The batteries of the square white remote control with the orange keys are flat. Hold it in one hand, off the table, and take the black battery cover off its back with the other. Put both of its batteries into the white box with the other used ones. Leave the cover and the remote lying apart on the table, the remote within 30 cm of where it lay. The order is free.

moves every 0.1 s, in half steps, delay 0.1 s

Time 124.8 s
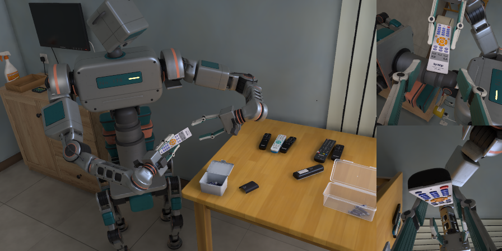C528 R468690578550485585464407504044e364687565 L499678581409536519464407504066e563657652

L431526513502504501500
L429528513
L437526513
L451520511
L463514510
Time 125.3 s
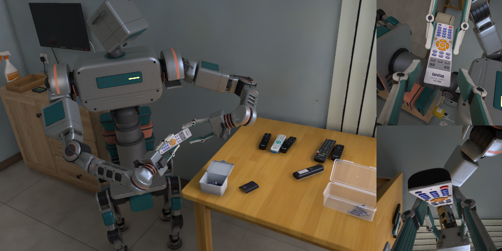C528 R468690578550485585464407504044e364687565 L487683583409536521464407504066e561661652

hold
L488504503
L496502501
hold
hold
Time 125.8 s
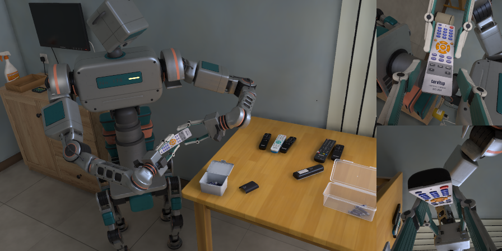C528 R468690578550485585464407504044e364687565 L482685584409535521464407504066e561662652

L500500500500500500460
L500500500500500500460
L500500500500500500460
hold
L500500500500500500460
L500500500500500500490
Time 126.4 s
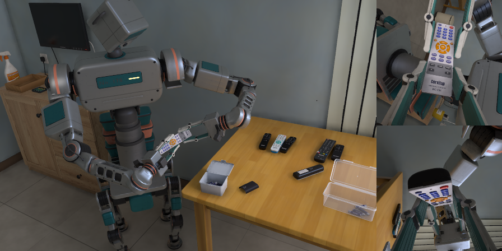C528 R468690578550485585464407504044e364687565 L482685584409535521464407504044e561662652

L500500500500500500490
L500500500500500500490
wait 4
R500500500500498500522
hold
hold
R500500500500500500500
hold
